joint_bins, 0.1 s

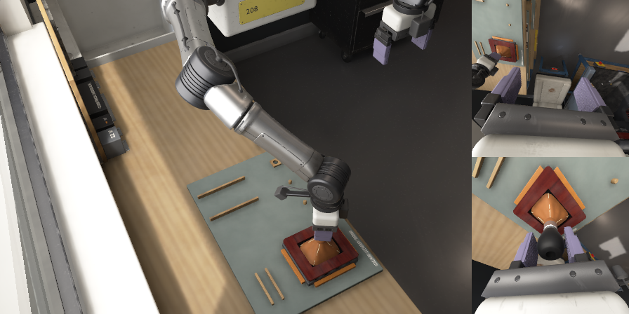R joints 94 18 -129 63 -67 60 160, 651 -180 144, 0 0 -100, -83 55 0, 47. L joints 107 29 -88 99 107 -98 72, 497 92 443, 0 0 -100, 0 100 0, 94. Torso joints 464. Camera 1130 -570 1096, -61 24 -75, 44 90 -7

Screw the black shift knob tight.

126 129 133 128 124 130 88 128 128 128 128 128 128 128 128 255 128
